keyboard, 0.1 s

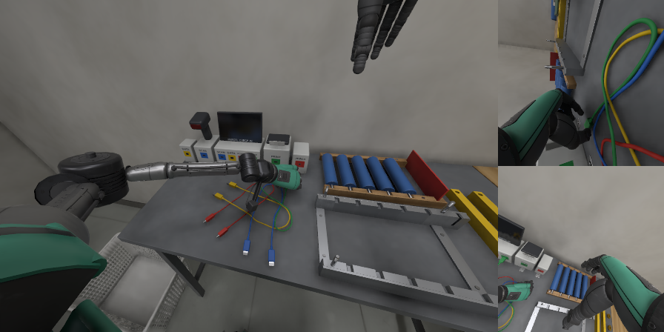R 191 53 347, 0 100 0, 44 0 90, 96, tips 15 -12 123, 21 106 124, 4 106 125, -13 107 122, -28 104 102. L 110 442 427, 18 76 62, -96 0 27, 16, tips 15 -25 124, 15 -69 125, 6 -44 74, -10 -40 66, -21 -39 60. Base. Head 26 30. Camera 1262, -5 63 78, 100 8 0

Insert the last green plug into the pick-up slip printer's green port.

L> f2 x1
